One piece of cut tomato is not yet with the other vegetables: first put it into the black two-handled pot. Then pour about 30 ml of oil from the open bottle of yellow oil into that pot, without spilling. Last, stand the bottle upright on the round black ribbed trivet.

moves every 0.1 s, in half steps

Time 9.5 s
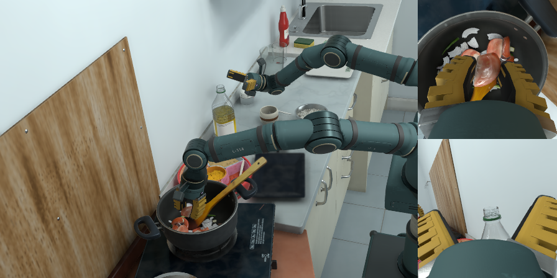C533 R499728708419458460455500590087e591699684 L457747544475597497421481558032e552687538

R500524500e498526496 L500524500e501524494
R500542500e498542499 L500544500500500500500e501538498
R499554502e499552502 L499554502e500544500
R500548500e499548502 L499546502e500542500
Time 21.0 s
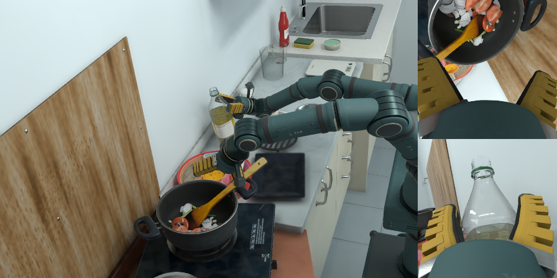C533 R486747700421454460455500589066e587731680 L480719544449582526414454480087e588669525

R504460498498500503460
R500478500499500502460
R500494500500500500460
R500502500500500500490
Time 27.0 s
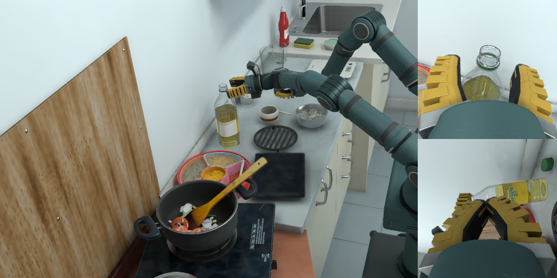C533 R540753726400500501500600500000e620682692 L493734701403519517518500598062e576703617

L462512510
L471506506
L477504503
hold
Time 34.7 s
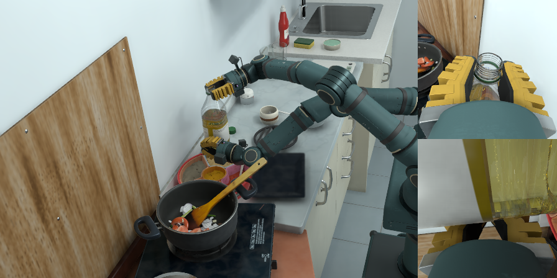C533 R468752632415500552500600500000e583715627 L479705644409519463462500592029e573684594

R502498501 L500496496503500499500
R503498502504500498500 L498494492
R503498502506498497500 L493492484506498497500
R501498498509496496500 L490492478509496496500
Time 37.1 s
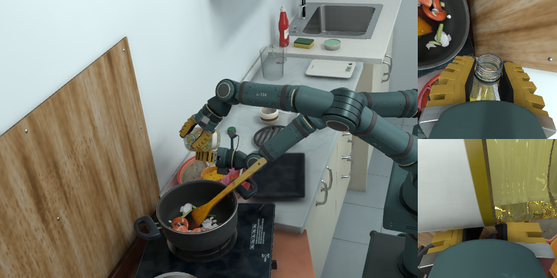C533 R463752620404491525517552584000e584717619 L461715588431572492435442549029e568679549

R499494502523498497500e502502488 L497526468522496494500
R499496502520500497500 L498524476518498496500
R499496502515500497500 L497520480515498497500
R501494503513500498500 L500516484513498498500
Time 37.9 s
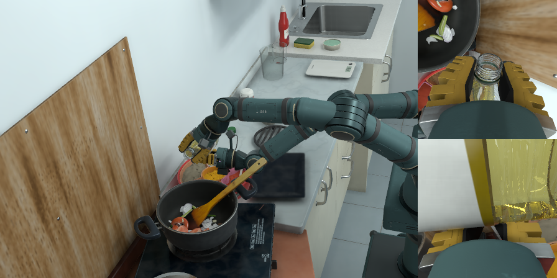C533 R462752620403490522517534592000e584718617 L460722581434575505432437537029e568680541

hold
hold
R501496503504500500500 L502506497504498498500
R502496504510500499500 L500514491508498498500
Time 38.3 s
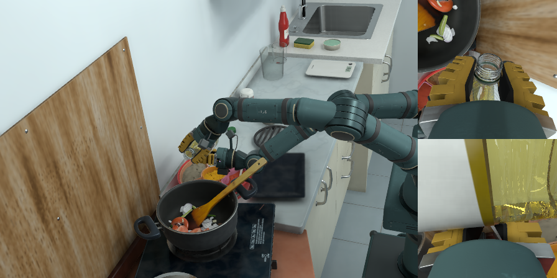C533 R462752620403490522517533593000e584718617 L460722580434575506431437536029e568680541

R501496505513500498500 L500520488513500498500
R501494505513500498500 L499522486515500497500
R501494505513500498500 L500520488514500496500
R500494504510500499500 L500516491511500497500
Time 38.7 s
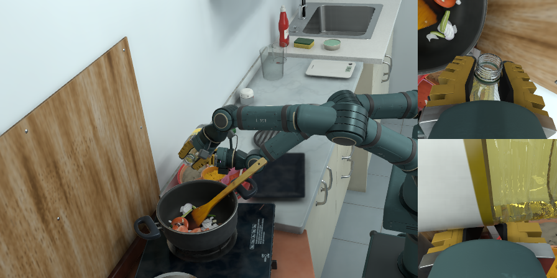C533 R462752620403490520517524596000e584717616 L460727578435575513430435530029e568682537

R501494503507500499500 L500512496
L501506498503500499500
L503504499
R501494503
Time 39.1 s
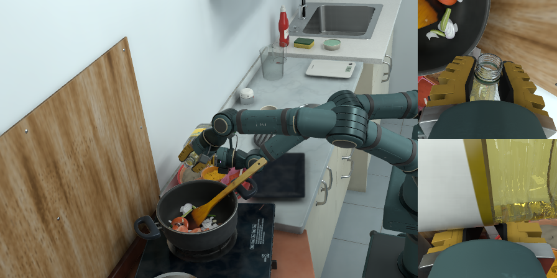C533 R462752621403490520518521596000e585718616 L459728577436575516430434527029e568682536

hold
hold
L501500498
hold
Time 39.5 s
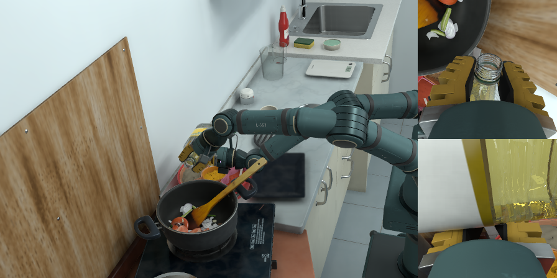C533 R462752621403490520518521596000e585717616 L460728577436575516430434527029e568682536

hold
hold
hold
hold
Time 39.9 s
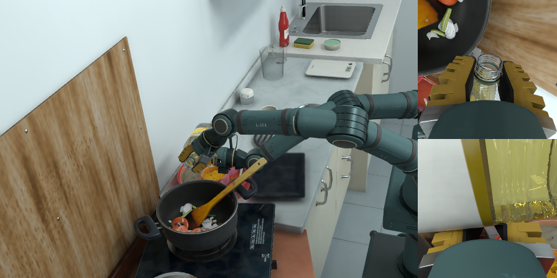C533 R462752621403490520518521596000e585717616 L459728577436575516430434527029e568683536

hold
hold
hold
hold
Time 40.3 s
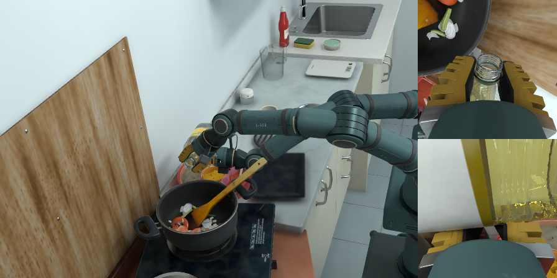C533 R462752621403490520518521596000e585717616 L459728577436575516430434527029e568683536

R502496501503500499500 L501502498503500499500
R502498501505500499500 L500506496505500499500
R500498500507500499500 L500508496505500499500
R500498500505500499500 L500508496505500499500
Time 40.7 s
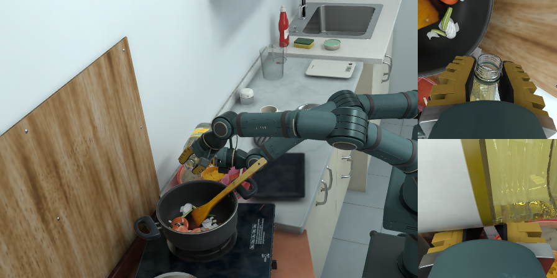C533 R462752621403489520518518597000e585718616 L459730577436575518430434525029e568683534

hold
R502496501503500499500 L503502499503500499500
L503500499
hold
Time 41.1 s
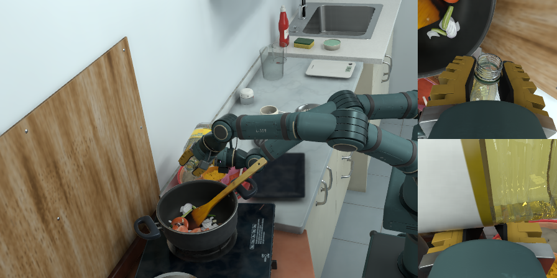C533 R462752621402490519518515597000e585717616 L459731576436575520429433524029e568684533

hold
hold
hold
hold
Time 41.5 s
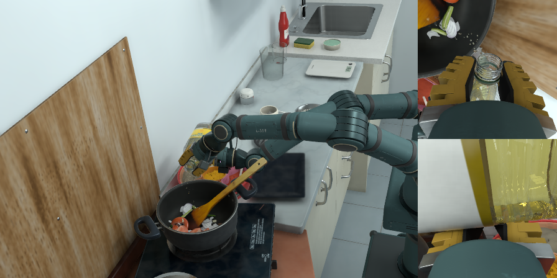C533 R462752621402490519518515597000e585717616 L459731576436575519429433524029e568684534

hold
hold
hold
hold
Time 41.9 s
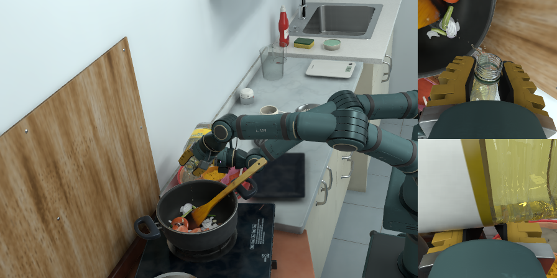C533 R462752621402490519518515597000e585717616 L459731576436575519429433524029e568684534

hold
hold
hold
hold
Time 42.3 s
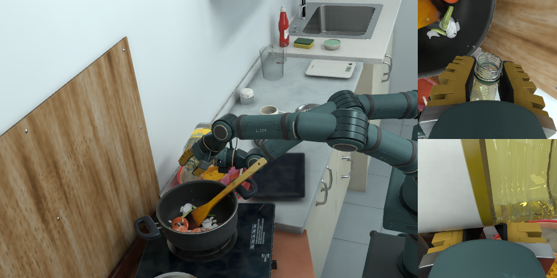C533 R462752621402490519518515597000e585717616 L459731576436575519429433524029e568684534

hold
hold
hold
hold
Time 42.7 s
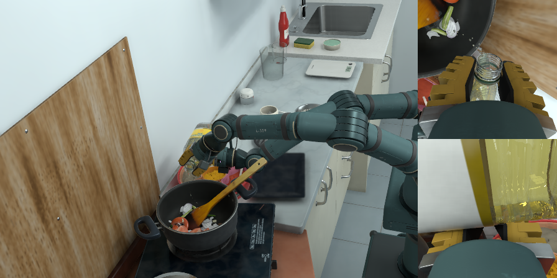C533 R462752621402490519518515597000e585717616 L459731576436575519429433524029e568684534

hold
hold
hold
hold
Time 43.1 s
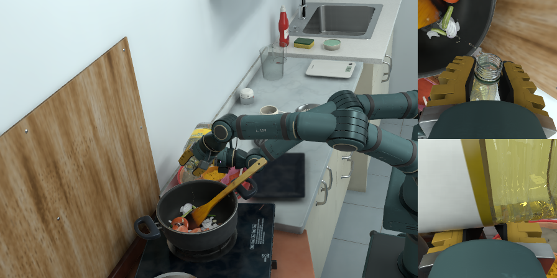C533 R462752621402490519518515597000e585717616 L459731576436575519429433524029e568684534

hold
hold
hold
hold
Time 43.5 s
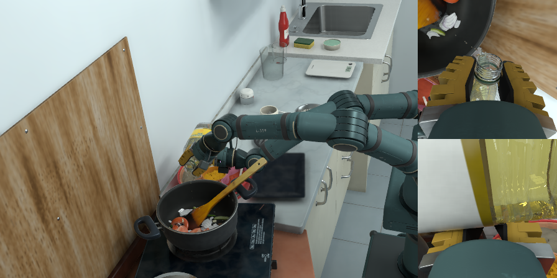C533 R462752621402490519518515597000e585717616 L459731576436575519429433524029e568684534

hold
hold
hold
hold
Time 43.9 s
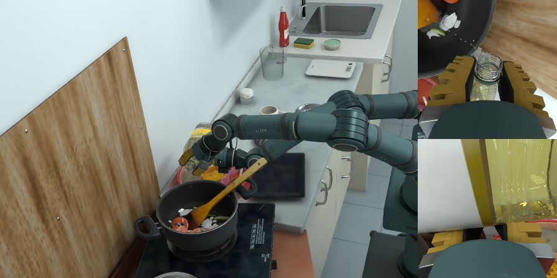C533 R462752621402490519518515597000e585717616 L459731576436575519429433524029e568684534

hold
hold
hold
hold
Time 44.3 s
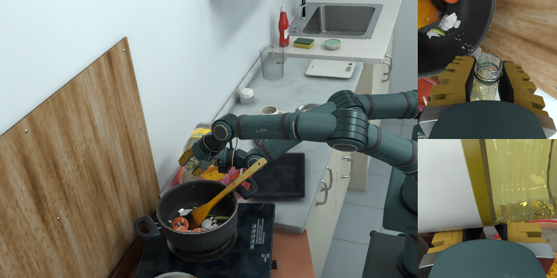C533 R462752621402490519518515597000e585717616 L459731576436575519429433524029e568684534

hold
hold
hold
hold
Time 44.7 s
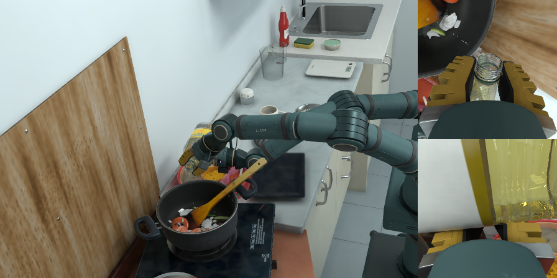C533 R462752621402490519518515597000e585717616 L459731576436575519429433524029e568684534

hold
hold
hold
hold
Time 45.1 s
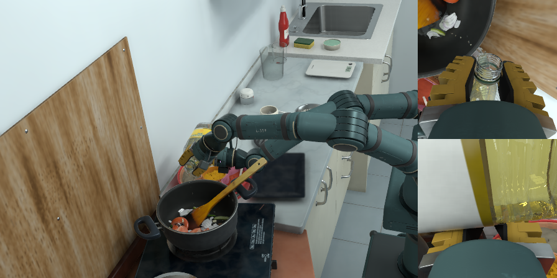C533 R462752621402490519518515597000e585717616 L459731576436575519429433524029e568684534

hold
hold
hold
hold
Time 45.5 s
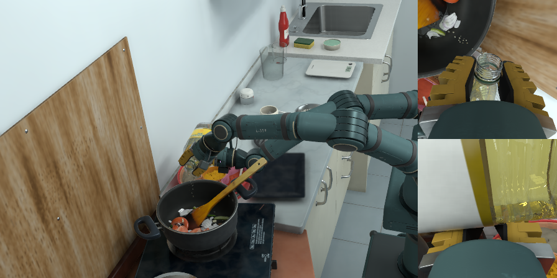C533 R462752621402490519518515597000e585717616 L459731576436575519429433524029e568684534

hold
hold
hold
hold
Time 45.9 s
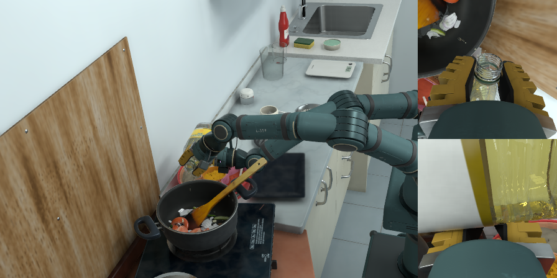C533 R462752621402490519518515597000e585717616 L459731576436575519429433524029e568684534

hold
hold
hold
hold
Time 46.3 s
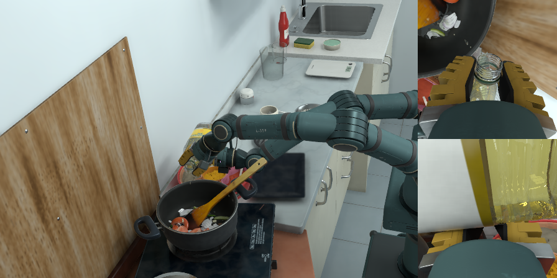C533 R462752621402490519518515597000e585717616 L459731576436575519429433524029e568684534

hold
hold
hold
hold
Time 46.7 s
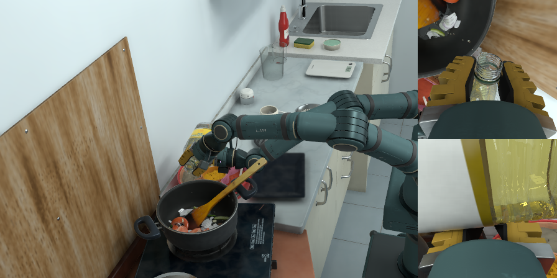C533 R462752621402490519518515597000e585717616 L459731576436575519429433524029e568684534

hold
hold
hold
hold
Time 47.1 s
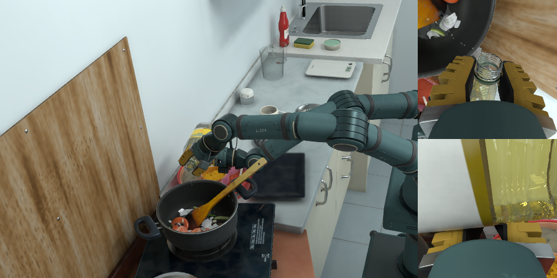C533 R462752621402490519518515597000e585717616 L459731576436575519429433524029e568684534

hold
hold
hold
hold
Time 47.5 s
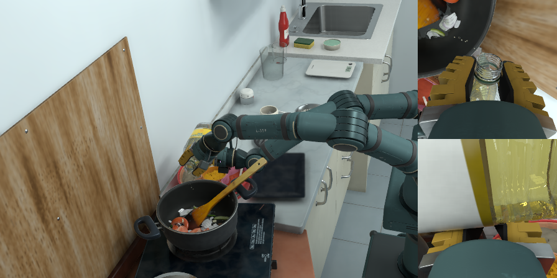C533 R462752621402490519518515597000e585717616 L459731576436575519429433524029e568684534

hold
hold
hold
hold
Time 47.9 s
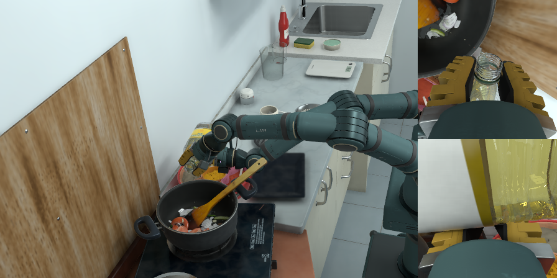C533 R462752621402490519518515597000e585717616 L459731576436575519429433524029e568684534

hold
hold
hold
hold
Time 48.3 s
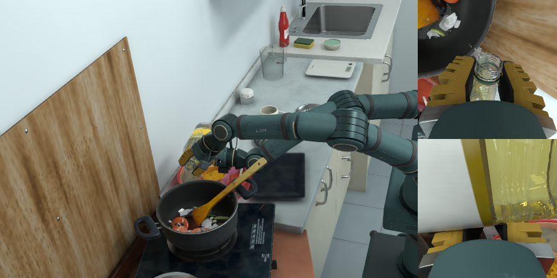C533 R462752621402490519518515597000e585717616 L459731576436575519429433524029e568684534

hold
hold
hold
L501500498
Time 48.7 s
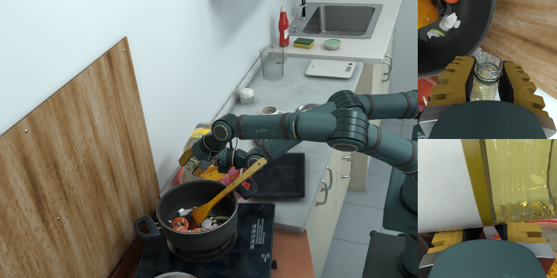C533 R462752621402490519518515597000e585717616 L459731576436575519429433524029e568684534

R502496501503500499500 L501502498503500499500
hold
L501502498
hold
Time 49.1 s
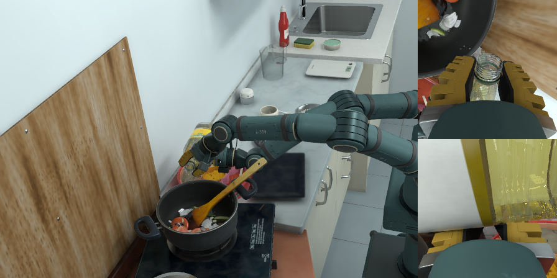C533 R462752621402490519518514597000e585717616 L459731576437574521429433523029e567684533

hold
hold
hold
R501496498500500500500
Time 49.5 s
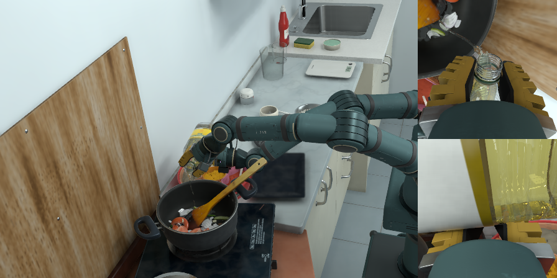C533 R462752621402490519518514597000e585717616 L459731576437574521429433523029e567684533

hold
hold
L502498501
hold
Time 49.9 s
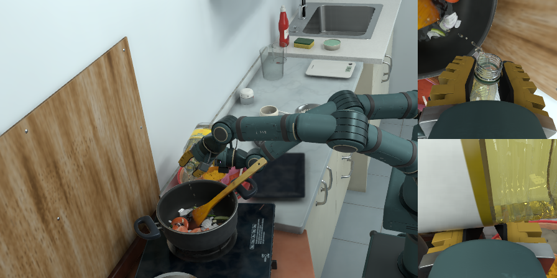C533 R462752621402490519518514597000e585717615 L459731576436574520429433523029e567684533

hold
hold
hold
hold
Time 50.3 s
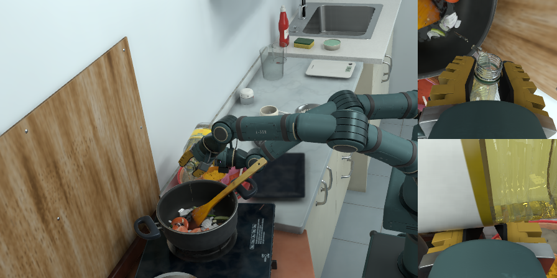C533 R462752621402490519518514597000e585717615 L459731576436574520429433523029e568684533

hold
R500496500
hold
hold
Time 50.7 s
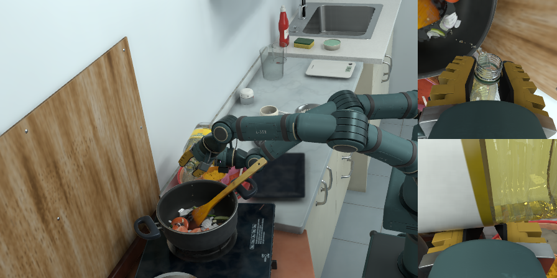C533 R462752621402490519518514597000e585717616 L459731576436574520429433523029e568684533

hold
hold
hold
hold
